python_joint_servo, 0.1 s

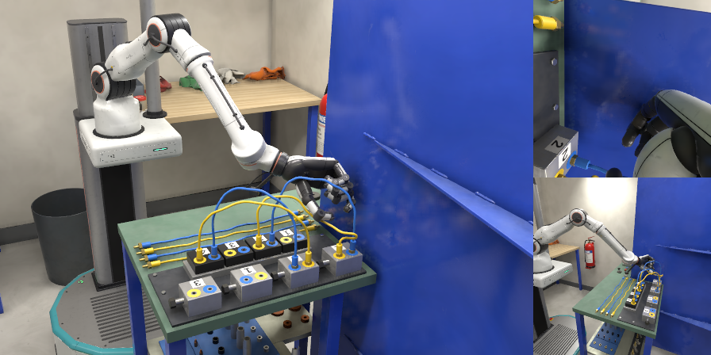R joints -22 53 82 -48 -40 -22, 828 408 142, 87 19 -46, -21 98 0, 23, tips 28 34 155, 24 95 157, 9 62 104, -14 58 93, -30 56 84. Torso joints 589. Base. Camera 1835 -302 787, -82 40 -41, 43 90 2
arm.servo_j([-0.378, 0.916, 1.429, -0.832, -0.695, -0.381])
arm.gripper.move(0.023)
arm.move_thumb(0.028, 0.034, 0.155)
arm.move_index(0.024, 0.095, 0.157)
arm.move_middle(0.009, 0.062, 0.104)
arm.move_ring(-0.014, 0.058, 0.093)
arm.move_little(-0.030, 0.056, 0.084)
torso.move(0.589)
base.move(0.000, 0.000, 0.000)

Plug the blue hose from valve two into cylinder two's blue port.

arm.servo_j([-0.392, 0.842, 1.495, -0.832, -0.670, -0.379])
arm.gripper.move(0.022)
arm.move_thumb(0.027, 0.036, 0.155)
arm.move_index(0.023, 0.095, 0.157)
arm.move_middle(0.009, 0.062, 0.105)
arm.move_ring(-0.014, 0.057, 0.094)
arm.move_little(-0.030, 0.055, 0.084)
